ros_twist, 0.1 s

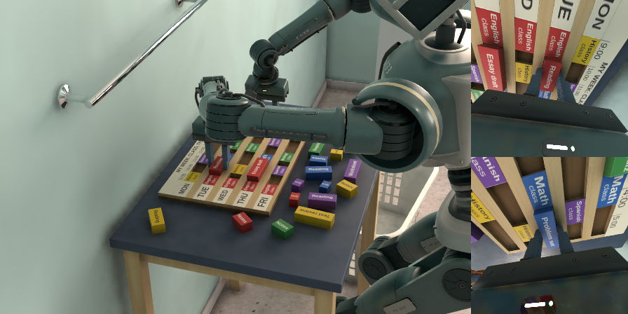R 533 -154 35, 5 -20 -98, 97 23 0, 29. L 520 125 34, 0 -1 -100, 98 21 -1, 29. Base. Camera -343 1368 983, 47 -71 -52, -85 -53 -3

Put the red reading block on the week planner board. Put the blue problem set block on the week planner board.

right_twist: {linear: {x: 0.000, y: 0.000, z: 0.000}, angular: {x: 0.00, y: 0.00, z: 0.00}}
right_gripper: {position: 0.042}
left_twist: {linear: {x: 0.000, y: 0.000, z: 0.000}, angular: {x: 0.00, y: 0.00, z: 0.00}}
left_gripper: {position: 0.044}
cmd_vel: {linear: {x: 0.000, y: 0.000}, angular: {z: 0.00}}
